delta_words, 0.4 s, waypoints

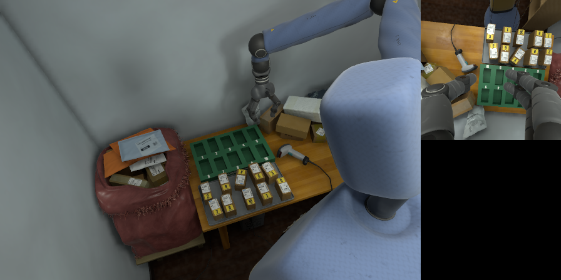R 156 919 886, 7 97 -24, -95 -1 -31, 58, tips 0 -42 176, 15 39 178, -15 39 178. Base. Camera 2034, -9 77 64, 99 11 0

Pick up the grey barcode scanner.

R right 87 down 118 away 9 tipaway 3 ccw 15 tipleft 1 open 1t500499500i500501500m500501500 B500500500
